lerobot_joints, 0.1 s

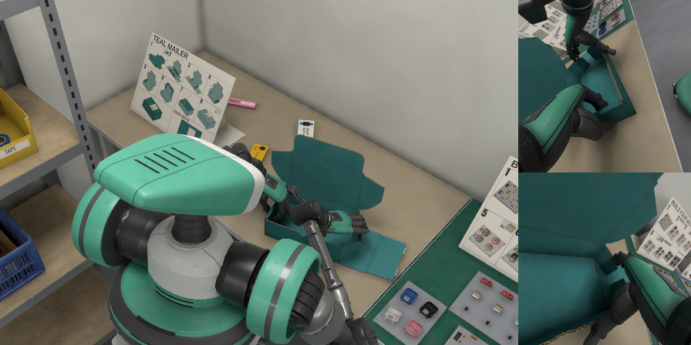R joints 23 27 -35 122 -8 -105 71, 463 -179 56, 8 -3 -100, 79 -61 8, 96, tips 15 -35 108, 21 128 109, 3 129 110, -12 129 106, -30 123 86. L joints 52 31 -53 95 74 -70 -38, 475 18 45, 2 0 -100, -10 100 0, 9, tips 14 -36 123, 23 -59 125, 8 -60 125, -10 -44 56, -22 -42 51. Torso joints 253. Base. Camera -518 -415 1269, 64 31 -70, 44 -90 0
{"right_j1.pos": 22.9, "right_j2.pos": 27.2, "right_j3.pos": -35.1, "right_j4.pos": 121.8, "right_j5.pos": -8.0, "right_j6.pos": -105.1, "right_j7.pos": 70.7, "right_grip.pos": 100, "right_thumb_x.pos": 15.0, "right_thumb_y.pos": -34.9, "right_thumb_z.pos": 107.6, "right_index_x.pos": 21.0, "right_index_y.pos": 128.4, "right_index_z.pos": 108.9, "right_middle_x.pos": 2.8, "right_middle_y.pos": 128.6, "right_middle_z.pos": 110.0, "right_ring_x.pos": -12.3, "right_ring_y.pos": 129.2, "right_ring_z.pos": 106.4, "right_little_x.pos": -29.9, "right_little_y.pos": 122.8, "right_little_z.pos": 86.2, "left_j1.pos": 51.6, "left_j2.pos": 30.6, "left_j3.pos": -53.3, "left_j4.pos": 94.7, "left_j5.pos": 74.3, "left_j6.pos": -70.3, "left_j7.pos": -38.5, "left_grip.pos": 9, "left_thumb_x.pos": 14.3, "left_thumb_y.pos": -35.8, "left_thumb_z.pos": 123.5, "left_index_x.pos": 22.6, "left_index_y.pos": -58.7, "left_index_z.pos": 125.0, "left_middle_x.pos": 8.1, "left_middle_y.pos": -60.1, "left_middle_z.pos": 124.7, "left_ring_x.pos": -10.0, "left_ring_y.pos": -44.2, "left_ring_z.pos": 56.1, "left_little_x.pos": -21.9, "left_little_y.pos": -41.5, "left_little_z.pos": 51.3, "t1.pos": 252.6, "forward.pos": 0.0, "left.pos": 0.0, "turn_left.pos": 0.0}

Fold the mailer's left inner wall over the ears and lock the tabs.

{"right_j1.pos": 22.8, "right_j2.pos": 27.0, "right_j3.pos": -34.4, "right_j4.pos": 121.1, "right_j5.pos": -6.6, "right_j6.pos": -104.8, "right_j7.pos": 70.3, "right_grip.pos": 100, "right_thumb_x.pos": 15.3, "right_thumb_y.pos": -35.5, "right_thumb_z.pos": 107.2, "right_index_x.pos": 21.0, "right_index_y.pos": 128.3, "right_index_z.pos": 109.1, "right_middle_x.pos": 5.2, "right_middle_y.pos": 124.6, "right_middle_z.pos": 113.0, "right_ring_x.pos": -12.3, "right_ring_y.pos": 129.2, "right_ring_z.pos": 106.4, "right_little_x.pos": -30.1, "right_little_y.pos": 123.2, "right_little_z.pos": 85.7, "left_j1.pos": 52.4, "left_j2.pos": 29.6, "left_j3.pos": -53.3, "left_j4.pos": 94.1, "left_j5.pos": 74.6, "left_j6.pos": -71.2, "left_j7.pos": -37.4, "left_grip.pos": 20, "left_thumb_x.pos": 15.3, "left_thumb_y.pos": -27.8, "left_thumb_z.pos": 123.5, "left_index_x.pos": 22.6, "left_index_y.pos": -65.7, "left_index_z.pos": 125.0, "left_middle_x.pos": 8.1, "left_middle_y.pos": -67.1, "left_middle_z.pos": 124.7, "left_ring_x.pos": -10.0, "left_ring_y.pos": -43.2, "left_ring_z.pos": 58.1, "left_little_x.pos": -22.0, "left_little_y.pos": -40.5, "left_little_z.pos": 52.3, "t1.pos": 252.4, "forward.pos": 0.0, "left.pos": -0.1, "turn_left.pos": 0.0}
